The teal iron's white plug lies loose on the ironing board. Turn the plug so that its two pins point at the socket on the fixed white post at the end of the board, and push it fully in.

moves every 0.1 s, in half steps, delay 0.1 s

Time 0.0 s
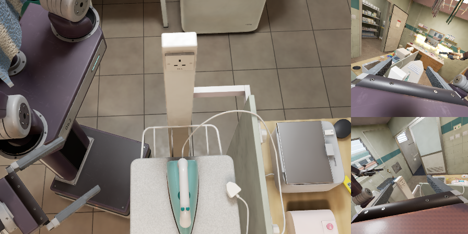C568 R452680300573521565562520424110e398636311 L483680429541522412412483455110e431634440

hold
R500504500 L500504500
R500514500e500516500 L500514500e500516500
R500530500e499532502 L502530501e500532500
R502542501e500542500 L502542501e500542500
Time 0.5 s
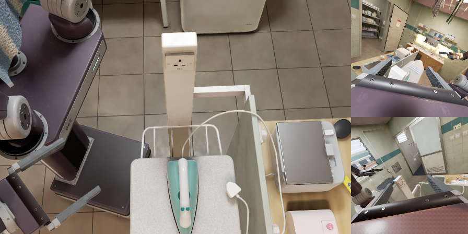C568 R452683300573521565562520424110e398637311 L483682429541522412412483455110e431635440

R502550501e500544496 L501550498e503544504
R502550501e500544496 L501550498e501544503
R501544498e501542498 L500544500e500542500
R501542498e501542498 L500542500e500542500
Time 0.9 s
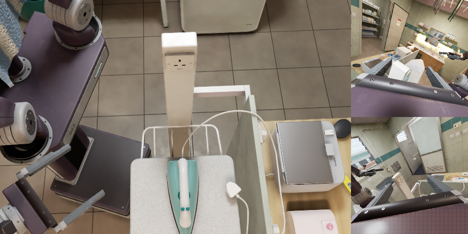C568 R452693300573520565562520424110e398646310 L484693429541522412412483455110e431644440

R500542500e500542500 L500540500e500542500
R500542500e500542500 L500540500e500542500
R500540500e500542500 L502540501e500542500
R500538500e499542502 L502540501e500542500
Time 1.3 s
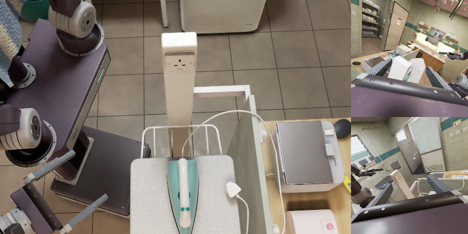C568 R452701300573521565562520424110e398655310 L483701429541522412412483455110e431653441

R502538501e501542503 L500538500e499542497
R502532501e500540504 L500532500e497540494
R500520500e500530504 L500520500e497530494
hold
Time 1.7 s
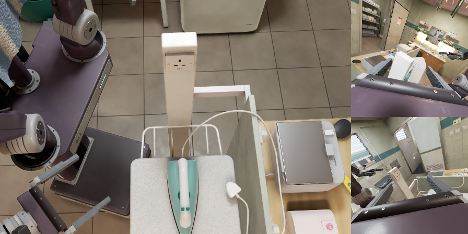C568 R452710300573521565562520424110e398664310 L483710429541522412412483455110e431662440

hold
hold
hold
hold
R517512503499498506495
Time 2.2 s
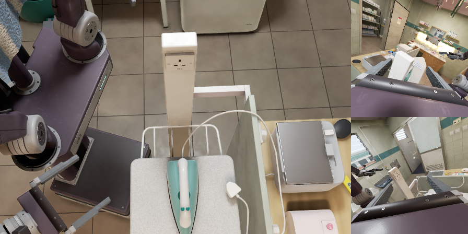C568 R452710300573521565562520424110e398666311 L483710429541522412412483455110e431664440

R534524505498498512491
R550536509495498518500 L503500499
R559544513495498522496
R569554516493498526500
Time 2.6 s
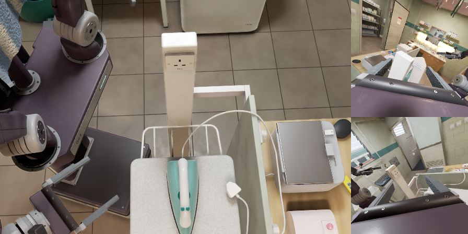C568 R459715301570527566562523425101e401666311 L483710429541522412412483455110e431664440

R576560515492498527496
R580564517491500529500
R581566515491502529495
R581566515489504528500
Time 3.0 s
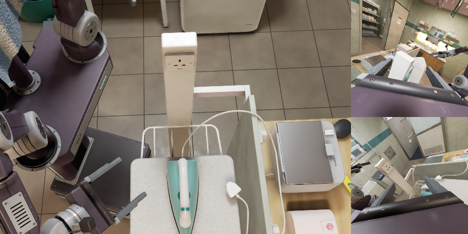C568 R474727305561544566558531425093e408667310 L484710429541522412412483455110e431664440

R579566514488506525496
R579568514486508524500
R577568513485508523496
R577568513486508522500
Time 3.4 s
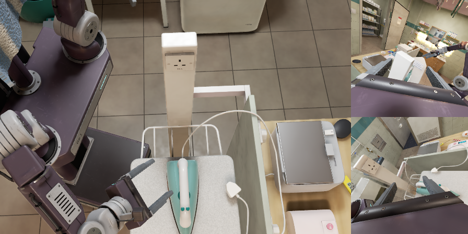C568 R492742308552560560550536421084e419670309 L484710429541522412412483455110e431664440

R577570513487510520496
R577572511485512519500
R575572510484512516500
R572574510483514514500
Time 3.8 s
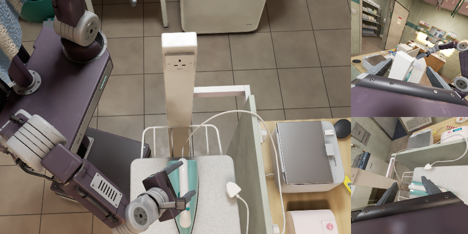C568 R508757311544574551539535415076e432677309 L484710429541522412412483455110e431664440

R570576509483514514500
R569576508483514511500
R569578508483516509497
R564582508484516507500
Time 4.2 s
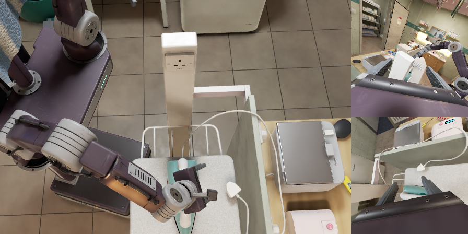C568 R524773314540584538528528408076e445687311 L484710429541522412412483455110e431664440

R558584507483516506500
R552584506484516505500
R544582504485516503500
R533574502486514501500
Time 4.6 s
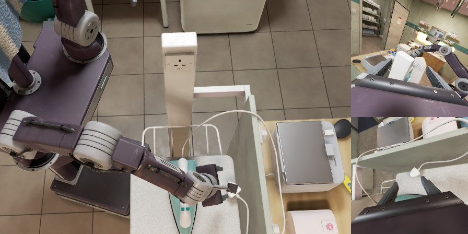C568 R537791316538589523516519403073e457700316 L484710429541522412412483455110e431664440

R522564501488512500500
R514550499491508500500
R510536499494506499500
R503520499
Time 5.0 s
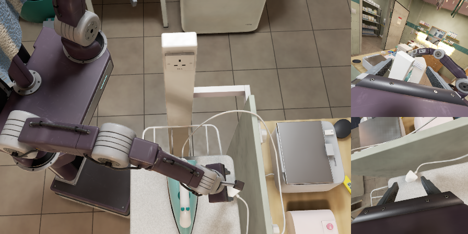C568 R543805317538591513508511401073e463711319 L484710429541522412412483455110e431664440

hold
hold
hold
hold
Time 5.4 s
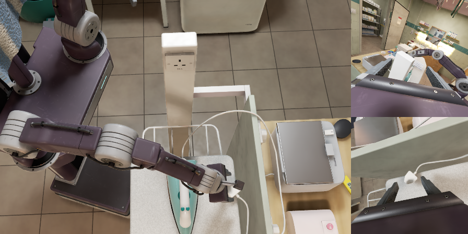C568 R544808317539591511507509401073e463713320 L484710429541522412412483455110e431664440

hold
hold
R497496498
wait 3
R503514499
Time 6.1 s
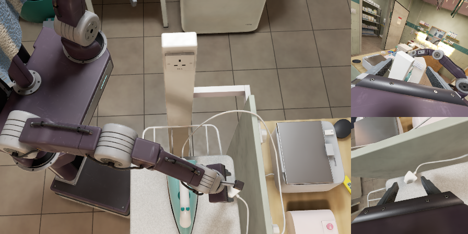C568 R543808316539591511507509401073e463713320 L484710429541522412412483455110e431664440

R507530499
R509538500
R509536500501498498500
R506534501
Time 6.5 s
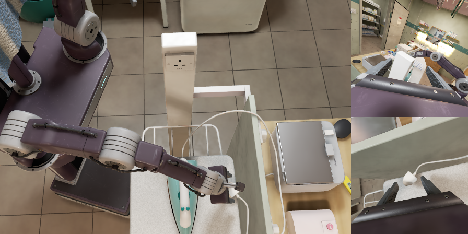C568 R545814317539592511507510401073e465718320 L484710429541522412412483455110e431664440

R504530500
R504524500501500498500
R503518502
R500510500
